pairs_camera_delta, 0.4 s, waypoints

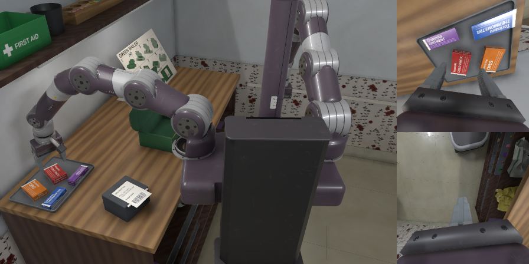R 320 -86 1400, 1 82 57, -100 -1 3, 0. L -542 112 1253, -11 74 67, -73 39 -56, 74. Base. Camera 908, -1 -82 -57

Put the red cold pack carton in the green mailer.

R: position x=-1 y=+0 z=+0 grip=+1 | L: position x=-11 y=+49 z=+59 rotation rx=+0.2 ry=-1.1 rz=-0.4 | base forward=+0 left=+0 turn_left=+0.0
